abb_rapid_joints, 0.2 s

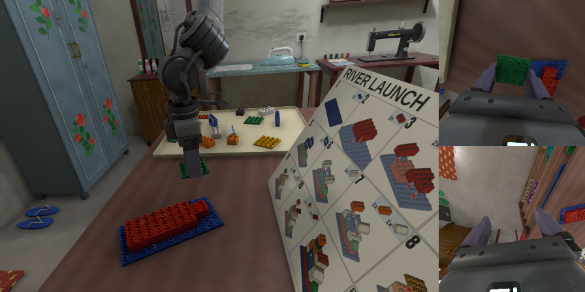R joints -22 4 -15 119 -15 -97 31, 280 -146 213, 0 0 -100, 0 100 0, 94. L joints 6 35 -38 84 -54 -51 -7, 324 260 65, 0 0 -100, 99 -10 0, 62. Torso joints 662. Base. Camera 809 172 351, -85 28 -45, 35 93 -9
T_ROB_R: MoveAbsJ [-22.3,4.5,-15.4,119.3,-15.5,-97.0,31.3], vmax, fine, tool0;
T_ROB_R: g_MoveTo 94.0;
T_ROB_L: MoveAbsJ [5.5,35.3,-38.4,84.0,-54.5,-51.4,-6.6], vmax, fine, tool0;
T_ROB_L: g_MoveTo 62.5;
Set_torso [662.0];
Set_base [0.0,0.0,0.0];

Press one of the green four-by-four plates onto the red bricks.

T_ROB_R: MoveAbsJ [-22.3,4.4,-15.3,119.3,-15.5,-97.0,31.1], vmax, fine, tool0;
T_ROB_L: MoveAbsJ [10.4,28.4,-38.6,78.1,-55.8,-54.9,-4.3], vmax, fine, tool0;
T_ROB_L: g_MoveTo 51.2;
Set_base [0.1,0.0,0.0];
